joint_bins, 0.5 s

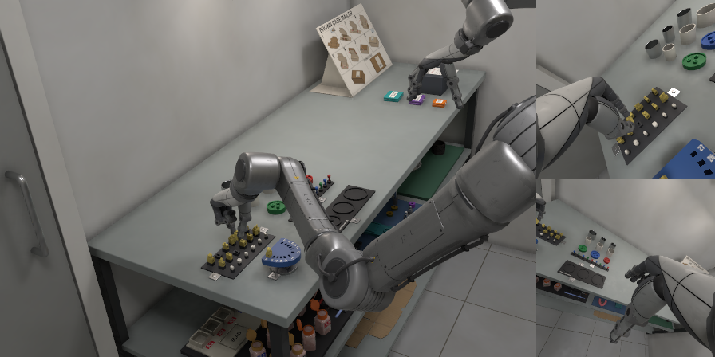R joints 56 77 -45 129 -118 80 -115, 515 -249 308, 0 0 -100, 100 0 0, 104, tips 9 -10 133, 25 112 135, 7 113 135, -11 113 131. L joints 34 17 -22 80 12 -71 28, 755 213 78, 0 1 -100, -100 1 0, 2, tips 16 -38 134, 17 -64 135, 7 -48 71, -11 -45 63. Torso joints 860. Base. Camera -137 938 843, 64 -60 -48, -72 -69 -8

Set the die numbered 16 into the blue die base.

128 128 128 128 128 128 128 255 128 128 128 128 128 128 128 128 128 128 128 128 121 150 127 159 186 126 66 1 128 128 128 128 128 128 128 127 128 128 128 128 128 128 128 128
